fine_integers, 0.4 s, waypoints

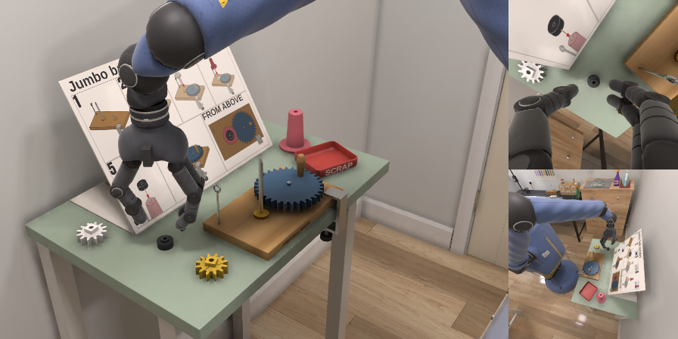R 667 218 69, -1 0 -100, -74 -67 0, 51, tips 0 -38 176, 15 36 178, -15 36 178. Base. Camera -44 681 651, 62 -60 -51, -70 -71 -1
66665,21751,6857,-28715,12704,100,5124,0,-3761,17643,1517,3613,17784,-1517,3613,17787,0,0,0

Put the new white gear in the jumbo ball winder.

66807,21610,5857,-28670,12719,67,4558,0,-3261,17643,1517,3113,17784,-1517,3113,17787,2,8,-3
